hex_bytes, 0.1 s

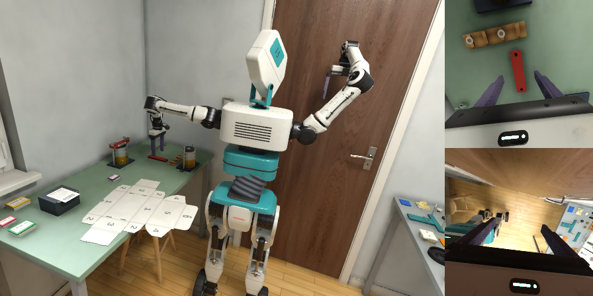R 645 209 1364, 0 100 0, 96 0 -27, 128. L -382 709 1583, 0 100 0, -36 0 -93, 86. Base. Camera 1566, 3 38 93, 100 -9 0

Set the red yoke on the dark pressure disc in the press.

8008008008008008000007F87FD828800800800A4B800800800
